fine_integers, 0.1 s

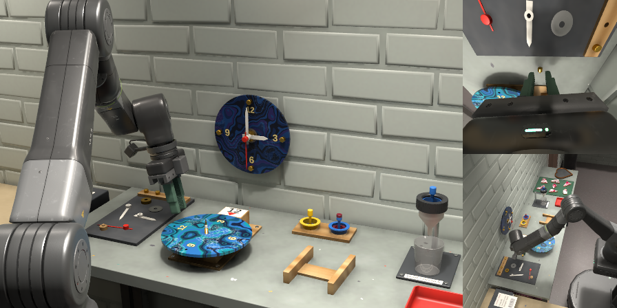R 647 148 45, -1 -22 -98, 99 11 -3, 22. Base. Camera -513 -598 649, 84 44 -33, 45 -89 -4
64674,14818,4545,19928,22262,-2557,2178,0,0,0

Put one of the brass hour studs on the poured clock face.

64698,14806,4243,21105,20785,-2576,2178,-2,-1,0
